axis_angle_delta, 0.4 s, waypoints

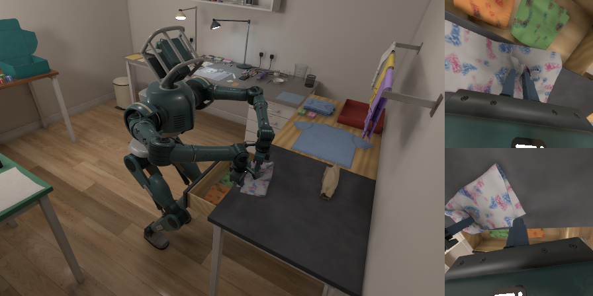R 504 -101 812, 1 28 -96, 0 -96 -28, 0. L 508 75 785, -5 4 -100, -20 98 5, 16. Base. Camera 826 -914 1592, -39 73 -57, 86 51 6

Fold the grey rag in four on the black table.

right position: 0.0 0.0 0.0; gripper: 0.1
left position: 0.0 0.7 3.1; gripper: 3.8
base: 0.0 0.0 0.0
